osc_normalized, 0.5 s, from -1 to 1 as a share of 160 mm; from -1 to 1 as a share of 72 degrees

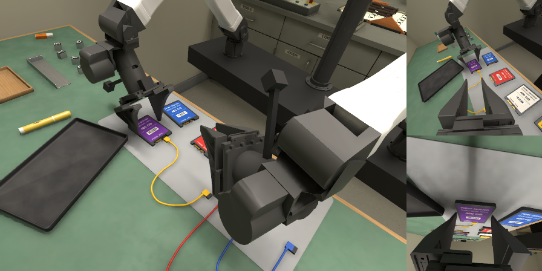R 499 -185 17, -9 59 -80, -99 -15 0, 75. L 503 51 182, -10 -88 -46, -97 19 -16, 30. Camera 750 266 477, -52 -50 -69, -75 65 10

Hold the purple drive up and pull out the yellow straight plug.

[-0.002, 0.000, -0.024, 0.000, 0.000, 0.000, -0.59, 0.000, 0.000, 0.000, 0.000, 0.000, 0.000, 0.19]
